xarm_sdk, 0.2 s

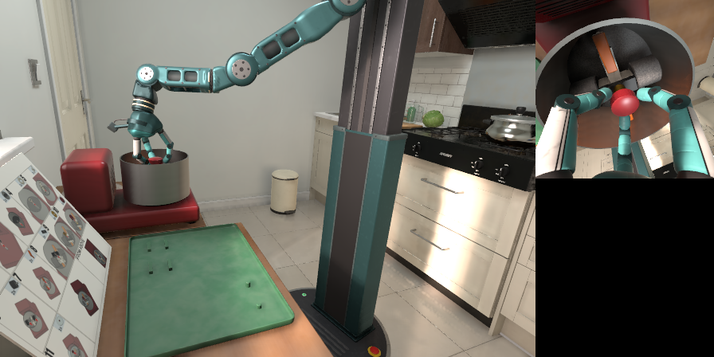R 533 -294 184, -25 -13 -96, -84 -46 28, 43, tips 0 -30 153, 26 15 152, -26 15 153. Base. Camera 824 664 445, -58 -75 -31, -80 60 4
arm.set_servo_cartesian([533.5, -293.7, 183.7, 163.6, 0.1, -61.2])
arm.set_gripper_position(248)
arm.move_thumb(0.0, -30.4, 152.7)
arm.move_index(25.7, 14.8, 152.2)
arm.move_middle(-25.6, 14.8, 152.6)
base.move(0.0, 0.0, 0.0)

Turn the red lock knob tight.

arm.set_servo_cartesian([533.5, -293.6, 183.5, 163.6, 0.1, -61.2])
arm.set_gripper_position(280)
arm.move_thumb(0.0, -32.2, 152.7)
arm.move_index(27.7, 15.5, 152.2)
arm.move_middle(-27.6, 16.0, 152.6)
